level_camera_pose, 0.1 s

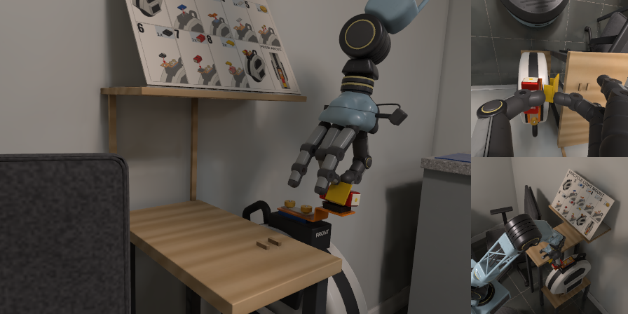R 208 149 688, -13 99 -10, -77 -17 -61, 12, tips 0 -19 158, 30 95 176, 0 17 160, -30 96 176. Base. Camera 1059, 1 15 99, 100 -3 0
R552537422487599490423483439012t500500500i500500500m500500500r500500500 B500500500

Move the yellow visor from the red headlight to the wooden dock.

R547537418480596483425474440000t500506497i500501500m500491496
